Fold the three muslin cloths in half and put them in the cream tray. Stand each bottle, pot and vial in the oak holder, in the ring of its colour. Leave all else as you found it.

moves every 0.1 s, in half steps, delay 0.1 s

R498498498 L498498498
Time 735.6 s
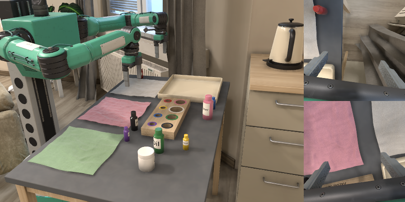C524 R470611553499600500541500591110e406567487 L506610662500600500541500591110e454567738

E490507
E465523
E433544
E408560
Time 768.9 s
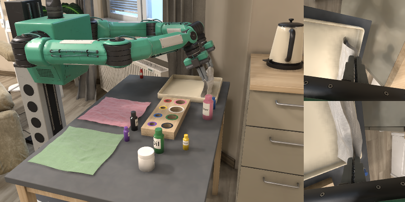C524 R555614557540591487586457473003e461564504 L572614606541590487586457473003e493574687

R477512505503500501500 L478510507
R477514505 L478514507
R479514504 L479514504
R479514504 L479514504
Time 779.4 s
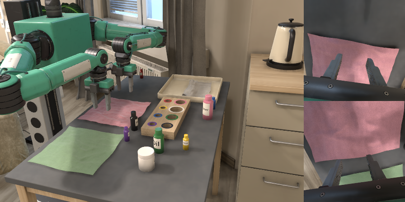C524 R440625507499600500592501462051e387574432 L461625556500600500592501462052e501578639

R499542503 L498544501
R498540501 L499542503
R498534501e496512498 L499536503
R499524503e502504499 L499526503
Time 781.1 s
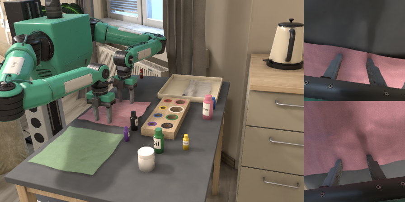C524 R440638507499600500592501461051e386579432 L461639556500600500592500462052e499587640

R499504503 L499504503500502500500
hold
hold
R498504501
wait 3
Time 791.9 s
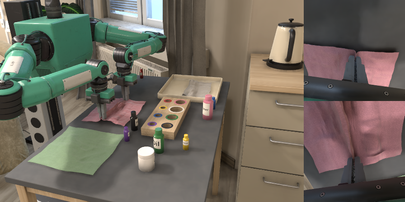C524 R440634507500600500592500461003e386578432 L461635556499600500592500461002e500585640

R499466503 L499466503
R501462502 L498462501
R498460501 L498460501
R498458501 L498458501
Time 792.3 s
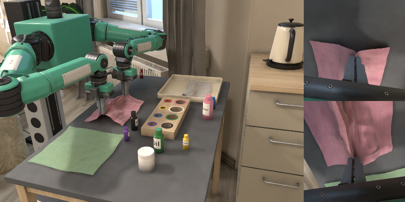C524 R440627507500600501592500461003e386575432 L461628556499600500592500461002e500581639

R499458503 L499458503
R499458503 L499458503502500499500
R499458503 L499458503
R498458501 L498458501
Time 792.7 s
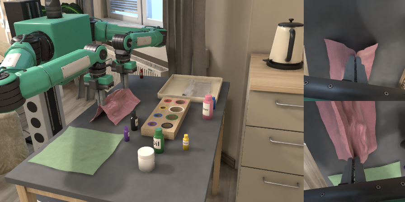C524 R440618507500600500592500461003e387572432 L461619556500600500592500461002e501576638

R498458501e506476501 L499460503
R501460502 L499462503
R499464503498502501500 L499464503e502458499
R499468503 L498466501e504446502
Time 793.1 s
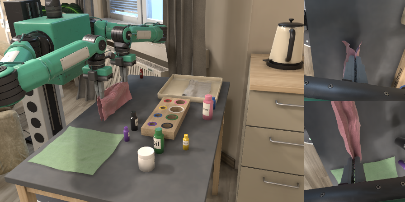C524 R440610507500600500592500461003e388567432 L461611555500600501592500461002e501571637

R498470501 L498470501e499456503
R498474501 L499474503e500472504
R499480503 L499480503e500490500
R499480503 L499480503e500494500
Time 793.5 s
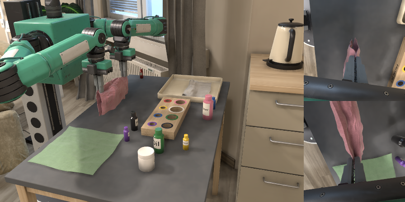C524 R440604507500600500592500460003e389565432 L461605555500600501592500461002e501562637

R499484503 L499486503e500496500
R498488501 L499488503e499496498
R498490501 L498490501e500494500
R498494501 L498494504
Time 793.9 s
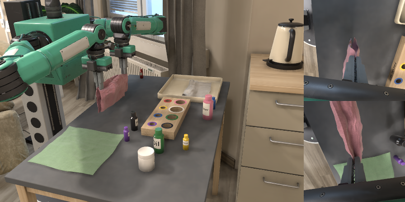C524 R440601507500600500592500460003e389564432 L461601555500600501592500461002e501561637

R499496503
hold
hold
hold
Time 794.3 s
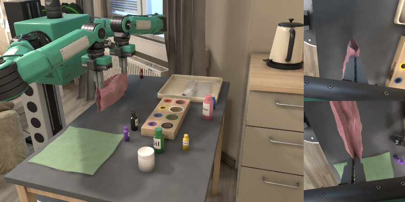C524 R440600507500600500592500460003e390563432 L461601555500600501592500461002e501560637

hold
hold
hold
hold
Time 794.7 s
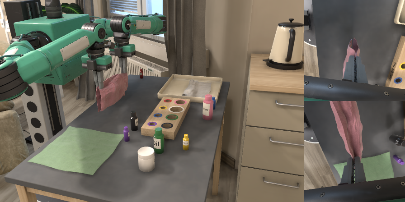C524 R440600507500600500592500460003e390563432 L461601555500600501592500461002e501560637

hold
hold
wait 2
R499496506 L500498504
R500496507 L502498506
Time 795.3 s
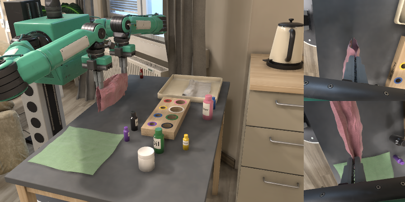C524 R440600507500600500592500460003e390563432 L461601555500600501592500461002e501560637

R503496512 L503496512
R508496516499500498500 L506494517
R512494523 L510494522
R513492527499498498500 L513492527499498498500
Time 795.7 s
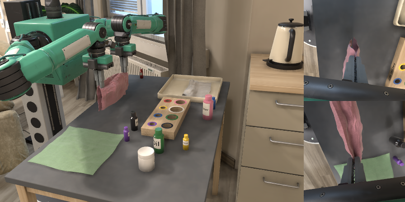C524 R441600509500600500592500460003e392563433 L462600557500600501592500461002e501560640

R516492533499498498500 L516492533
R519492538 L518490536498500497500
R524490542500498496500 L521490541500500496500
R528490544 L525488546
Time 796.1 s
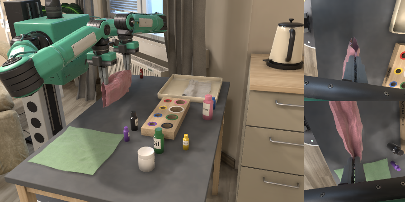C524 R445598515501600499592499461003e401562436 L465599563501600500592499462002e502560647

R531490549498498497500 L529488550499498498500
R537490555498498497500e569486537 L534488554498498497500
R542488559e568486540 L539488558500498496500
R545490559500498496500e569488549 L541488561498498494500
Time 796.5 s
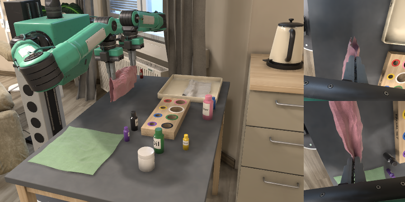C524 R452596525504600498593496463003e415560443 L471597573503600499593497463002e501559659

R545494559498498494500e566488551 L543492560
R548494560498498494500e562492548 L543494560498500494500
R552494559498498494500 L548494560498498494500
R554496558497498492500 L550494560497498492500
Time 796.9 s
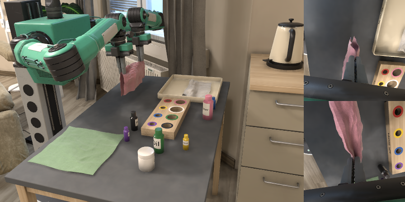C524 R462595538507600497593493464003e429557453 L481595586507600498593493463002e498560675

R557496559497498492500 L555496560497498492500
R560494557497498492500 L557496559497498492500
R563496555497498492500 L560496557497498492500
R564498552497498492500 L562498553497498492500
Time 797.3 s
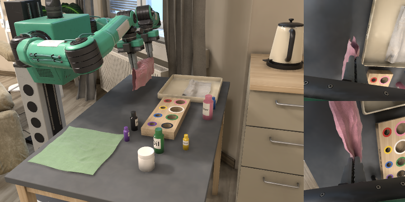C524 R475594550511599495593488465003e441555466 L493594599512599496593488465002e492561691

R564498549497498492500 L563496547497498492500e472500549
R565496542499498491500 L563496543500498493500
R565496535499498491500 L561496537499496491500
R565496527497498492500 L560498531497498492500
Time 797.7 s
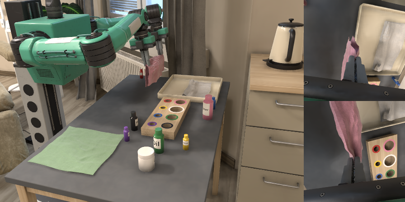C524 R489594561516598494593483467003e449554478 L507594610516598494593483467002e486562702

R563498521496498490500 L560498523497498492500
R563498517498498489500 L560496516496498490500
R565498509498498489500 L561498511497498488500
R567500505497498488500 L564500507497498488500
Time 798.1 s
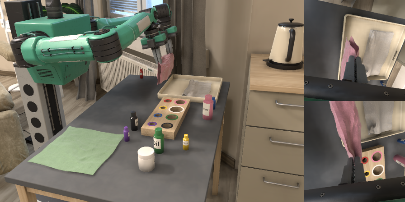C524 R503594566522597492592477468003e454553486 L520594615522597492592477468002e483563706

R570502503497498488500 L566504503498498489500
R571504500497498488500 L569506501498500489500
R571506495496498490500 L569506496498500489500e509502487
R565508494496500490500 L565504494495498489500
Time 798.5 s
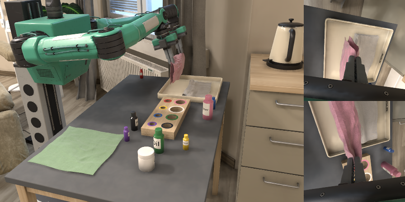C524 R519595567529595490590469470003e456553492 L535595617529595491590470470002e484565705

R560506490498500489500 L558504491496498490500
R555506489498498489500 L553506490497500492500
R549504488497498492500 L547504489497500492500
R543504489498500494500 L542504488497500492500
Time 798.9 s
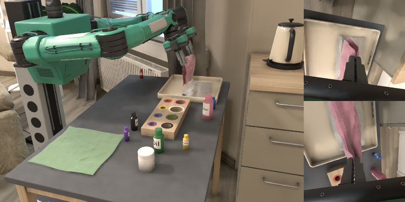C524 R532596566535593488588463472003e458554497 L548597615535593489589464471002e486566701

R536502489498500494500 L536504489498500494500
R530502488 L531502490500498496500
R522502490500500496500 L522500490500498496500
R516502492500500496500 L516500492500500496500
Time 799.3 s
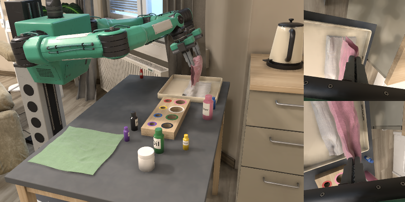C524 R541598564538591487587460472003e459554500 L557598613538592488587460472002e489567698

R511500495 L511500495
R507498496 L505498497499500498500
R501498497499500498500 L501496497
hold
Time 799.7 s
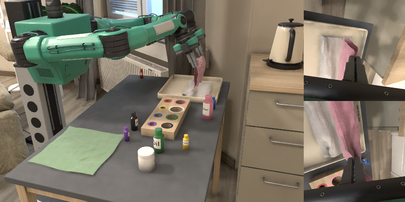C524 R544598563540591487586458472003e460555501 L560599612540591487587458472002e489567696

hold
hold
hold
hold
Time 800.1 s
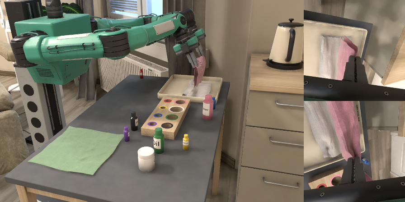C524 R544598563541590487586457472003e459555501 L560598612540591487586458472002e489567696

R497498495 L497498495
hold
hold
hold
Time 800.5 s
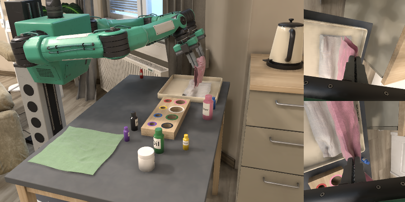C524 R544598562541590487586457472003e459555500 L560599612540591487587458472002e490567696

R496498500 L496498500
R493498500 L493500500
R491500501 L493502500
R491500501 L491504501
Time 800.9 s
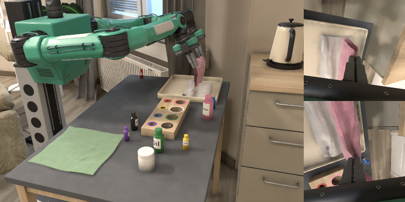C524 R544598562541590487586457473003e459555500 L560599612540591487587458473002e489567696

R489502502 L488506503
R485504502 L486510504
R483508504 L484514505
R485510502501498502500 L483516504
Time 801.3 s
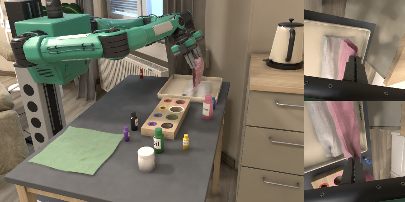C524 R542599563541590487586457473003e459555500 L558601613540591487586458472002e489568698

R487512501 L486516504e495502508
R487512501 L489518502
R489516502 L491520501
R493518500 L491522501
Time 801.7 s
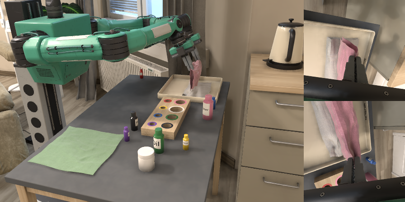C524 R539602564540591488587458473003e459557498 L555605613540591487586458472002e487569700

R493520500 L494522502
R493518500 L493522500
R491518501 L493518500
R491518501 L491516501
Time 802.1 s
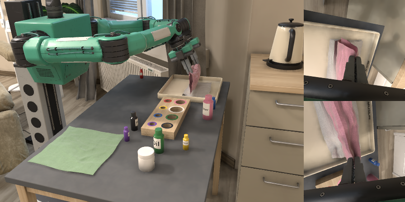C524 R539607564540591487587458473003e459559498 L554611614540591487587458472002e487571701

R488518503 L487514501
R485514502 L485512502
R482512505 L482510505
R479512504 L480510506
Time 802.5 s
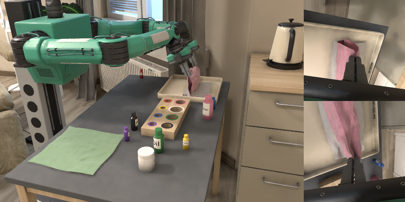C524 R536611565540591487587458473003e459561497 L552614615540591487586458472002e486573702

R479512504 L480510506
R479512504 L482510505
R482514505 L481512503
R482514505 L482512505
